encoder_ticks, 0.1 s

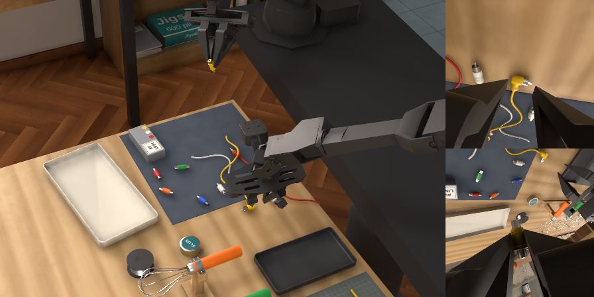R joints 33 -7 122 37 27 -30, 387 -188 993, 40 59 -70, -63 73 25, 10. L joints 47 36 86 20 46 -58, 379 51 814, -3 -33 -94, 100 -6 -1, 24. Camera 855 951 1876, -30 -68 -67, -93 38 3
2428,1971,3439,2473,2350,1710,10,2585,2460,3028,2277,2575,1382,24

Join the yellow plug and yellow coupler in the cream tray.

2428,1971,3439,2473,2350,1710,0,2590,2471,3015,2282,2570,1385,24
